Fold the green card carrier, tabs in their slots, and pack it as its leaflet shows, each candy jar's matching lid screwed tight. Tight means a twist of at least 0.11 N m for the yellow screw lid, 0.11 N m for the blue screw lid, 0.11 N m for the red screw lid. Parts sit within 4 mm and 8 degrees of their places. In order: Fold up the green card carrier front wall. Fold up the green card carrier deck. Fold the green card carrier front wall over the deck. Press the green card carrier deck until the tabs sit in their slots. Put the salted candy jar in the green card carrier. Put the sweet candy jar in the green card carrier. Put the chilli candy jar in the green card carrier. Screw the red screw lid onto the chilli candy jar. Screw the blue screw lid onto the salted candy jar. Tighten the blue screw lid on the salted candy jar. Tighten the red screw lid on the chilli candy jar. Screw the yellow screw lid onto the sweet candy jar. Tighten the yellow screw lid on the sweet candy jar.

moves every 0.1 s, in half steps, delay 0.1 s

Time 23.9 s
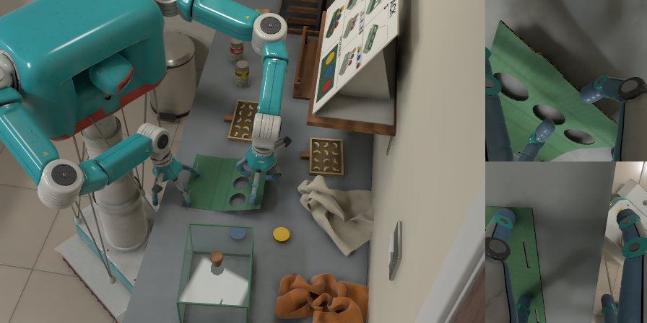C550 R452855523521598496444515581126t500427623i572500623m500572623r427500623e393787472 L511844525492600502598508483040t500527611i595500610m500473611r405500610e518771593

L481484501
L481484501
L479484501
L479486501
L482490503t500492497
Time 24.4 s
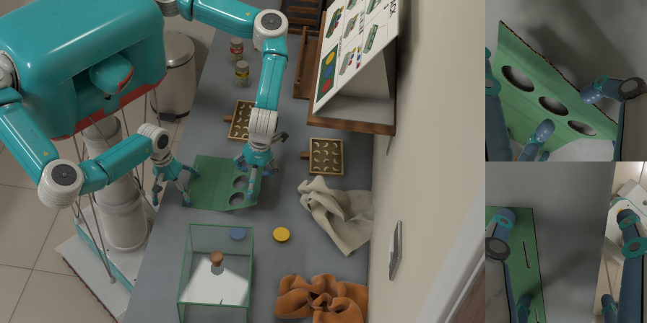C550 R452855523521598496444515581126t500427623i572500623m500572623r427500623e393787472 L508840525492600501598508483040t500527610i595500610m500473611r405500610e518769594

hold
Lt500494498
Lt500495499
Lt500496500
L497508499t500497500
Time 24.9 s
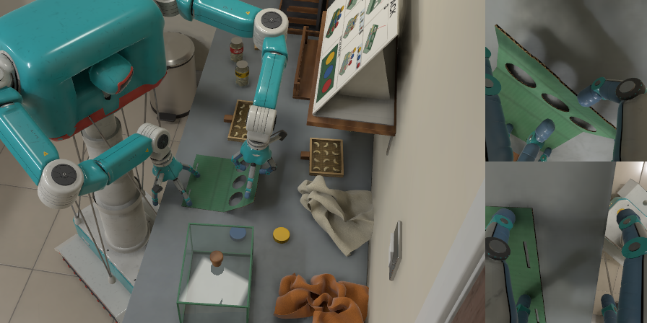C550 R452855523521598496444515581126t500427623i572500623m500572623r427500623e393787472 L508839525492600501598508483037t500524609i595500610m500473611r405500610e518769594

L507520497501500502500t500497501
L514530497
L518532497t500498500
L520532497t500498500
Rr518500505 L520528497
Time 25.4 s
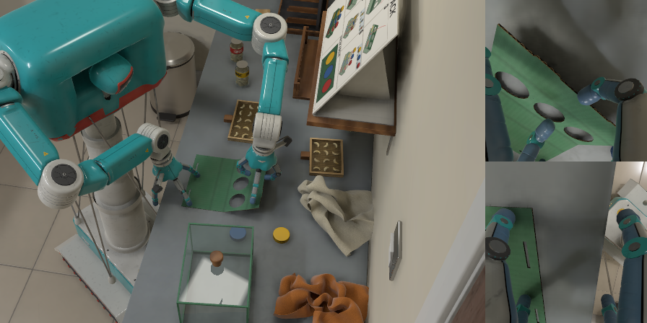C550 R452855523521598496444516581126t500427623i572500623m500572623r427500623e393787472 L513846525491600502598509483037t500524611i595500610m500473611r405500610e517773593

L516520498t500501500
L508508499t500503500
Lt500503500
hold
Lt500501500
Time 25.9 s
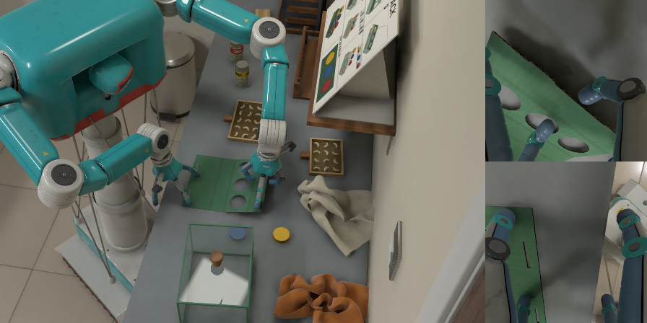C550 R452855523521598496444515581126t500427623i572500623m500572623r427500623e393787472 L515849524492600502598509483039t500526611i595500610m500473611r405500610e517774592

hold
hold
L501498497
hold
hold
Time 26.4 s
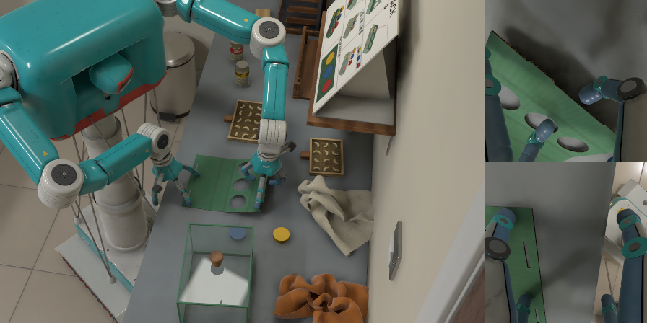C550 R452855523521598496444515581126t500427623i572500623m500572623r427500623e393787472 L515849524492600502598509483039t500526611i595500610m500473611r405500610e516775592

hold
L493502503
L486504503
L484500504
L486492503
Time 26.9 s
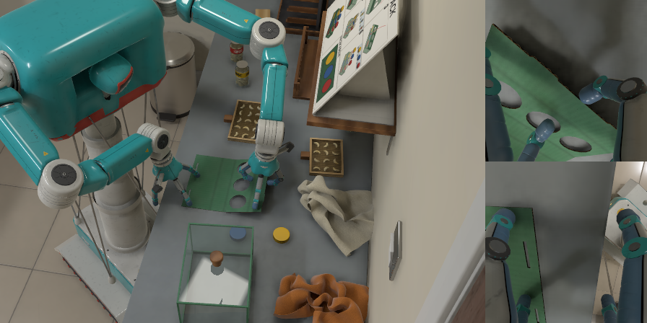C550 R452855523521598496444515581126t500427623i572500623m500572623r427500623e393787472 L513850524492600502598509483040t500527611i595500610m500473611r405500610e517775592

L488488502
L488486502
L488486502
Rt500513504 L488484502t500497499
L485486501t500495499
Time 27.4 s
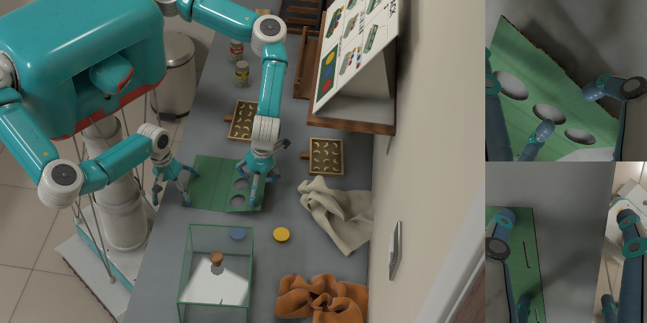C550 R452855523521598496444515581126t500427623i572500623m500572623r427500623e393787472 L510846525492600502598508483043t500530612i595500610m500473611r405500610e517773593

L484486502
L482488503t500494498
L480488503t500492497
L478492504
L474494504t500490497
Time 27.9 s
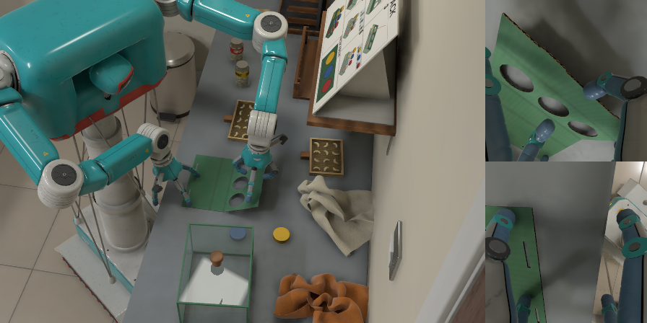C550 R452855523521598496444515581126t500427623i572500623m500572623r428500623e393787472 L508842525493600501598507483044t500531612i595500610m500473611r405500610e518770594

L467500504t500489496
Rr516500505 L462506506t500488496
L455514506t500487496
L455522506t500486496
Rt500511504r514500505 L465524504t500489497
